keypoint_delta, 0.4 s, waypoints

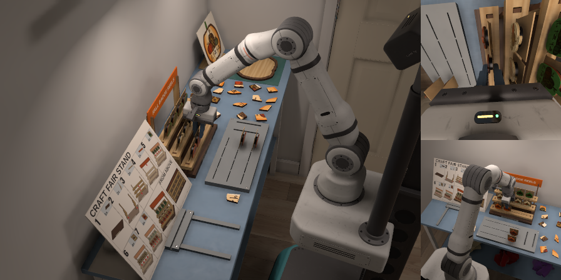R -51 1119 1341, -8 100 4, -96 -8 27, 12. Camera 2010, 0 65 76, 100 1 0

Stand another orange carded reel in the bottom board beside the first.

R500501500513501496487499504
